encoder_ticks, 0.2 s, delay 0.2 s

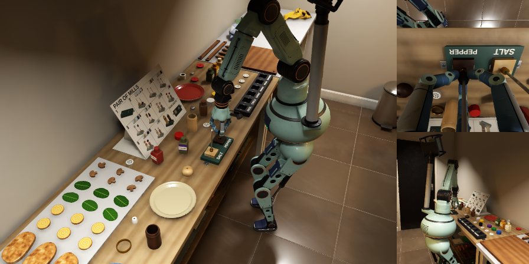R joints -32 23 123 -7 28 2, 329 215 76, 0 0 -100, 81 58 0, 19, tips 0 -16 146, 16 9 145, -15 9 146. Torso joints 294. Base. Camera 390 1480 1088, 3 -78 -63, -100 -3 -1
1684,2307,3450,1967,2372,2074,19,0,-16,146,16,9,145,-15,9,146,294,0,0,2048

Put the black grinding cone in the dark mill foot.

1684,2304,3450,1968,2374,2073,5,0,-15,146,15,9,145,-14,9,146,294,0,0,2048
